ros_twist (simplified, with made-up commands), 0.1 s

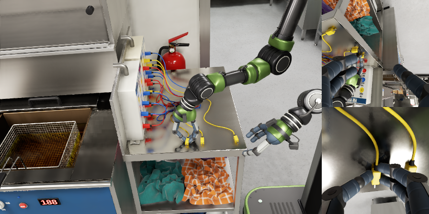R 545 30 18, -3 15 -99, -100 2 4, 6, tips 0 -11 143, 12 12 146, -12 12 146. L 343 206 140, 62 -29 -73, 42 91 0, 60, tips 0 39 145, 12 -38 147, -12 -38 147. Base. Camera 557 952 878, 7 -80 -60, -100 -2 -9

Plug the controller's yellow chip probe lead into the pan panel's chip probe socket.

right_twist: {linear: {x: 0.007, y: -0.037, z: 0.142}, angular: {x: 0.04, y: 0.09, z: -0.26}}
right_gripper: {position: 0.000}
right_thumb: {thumb_x: 0.000, thumb_y: -0.026, thumb_z: 0.017}
right_index: {index_x: 0.000, index_y: 0.010, index_z: 0.002}
right_middle: {middle_x: 0.000, middle_y: 0.015, middle_z: 0.004}
left_twist: {linear: {x: 0.003, y: 0.001, z: -0.001}, angular: {x: 0.00, y: 0.00, z: 0.00}}
left_gripper: {position: 0.060}
left_thumb: {thumb_x: 0.000, thumb_y: 0.000, thumb_z: 0.000}
left_index: {index_x: 0.000, index_y: 0.000, index_z: 0.000}
left_middle: {middle_x: 0.000, middle_y: 0.000, middle_z: 0.000}
cmd_vel: {linear: {x: 0.000, y: 0.000}, angular: {z: 0.00}}
